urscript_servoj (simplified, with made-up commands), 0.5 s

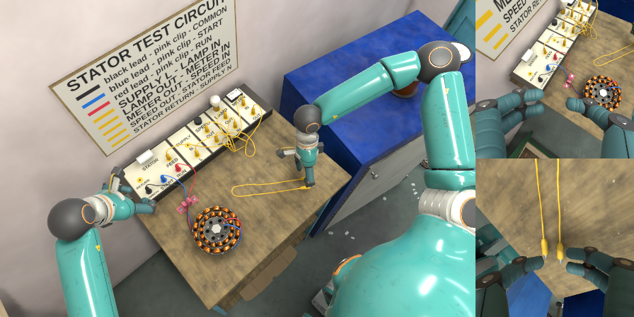R joints 144 73 -120 117 -57 66 -85, 406 -181 38, -21 9 -97, 75 -63 -22, 29, tips 0 -24 129, 12 23 130, -12 23 131. L joints 115 71 -61 73 -68 84 -125, 637 214 216, 23 -46 -86, -92 -39 -4, 29, tips 0 24 130, 12 -23 131, -12 -22 131. Torso joints 386. Base. Camera 253 241 942, 34 -32 -88, -73 -68 -3
right: servoj([2.5090, 1.2708, -2.1027, 2.0498, -0.9879, 1.1452, -1.4897])
right: rq_move(196)
right: set_thumb([0.000, -0.024, 0.129])
right: set_index([0.012, 0.023, 0.130])
right: set_middle([-0.012, 0.023, 0.131])
left: servoj([2.0111, 1.2368, -1.0674, 1.2687, -1.1848, 1.4628, -2.1858])
left: rq_move(196)
left: set_thumb([0.000, 0.024, 0.130])
left: set_index([0.012, -0.023, 0.131])
left: set_middle([-0.012, -0.022, 0.131])
set_torso([0.386])
set_base([0.000, 0.000, 0.0000])

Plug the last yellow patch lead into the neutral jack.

right: servoj([2.4842, 1.2677, -2.1088, 2.0519, -1.0090, 1.1192, -1.4901])
right: rq_move(215)
right: set_thumb([0.000, -0.019, 0.129])
right: set_index([0.012, 0.018, 0.130])
right: set_middle([-0.012, 0.018, 0.131])
left: servoj([2.0112, 1.2362, -1.0673, 1.2675, -1.1847, 1.4627, -2.1865])
left: rq_move(195)
left: set_thumb([0.000, 0.023, 0.130])
set_base([0.000, 0.000, 0.0001])
